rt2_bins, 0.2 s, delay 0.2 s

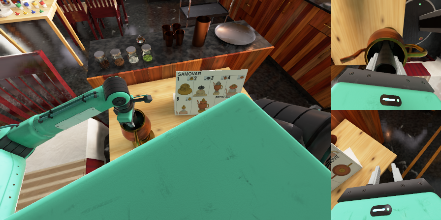R 59 -690 177, 35 -55 -76, -84 -55 0, 34. L 394 -19 255, 0 0 -100, -89 46 0, 44. Base. Camera 111 -34 768, 43 -24 -87, -49 -87 0

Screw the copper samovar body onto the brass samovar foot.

0 128 128 128 128 128 128 177 127 128 120 128 128 128 176 128 128 128
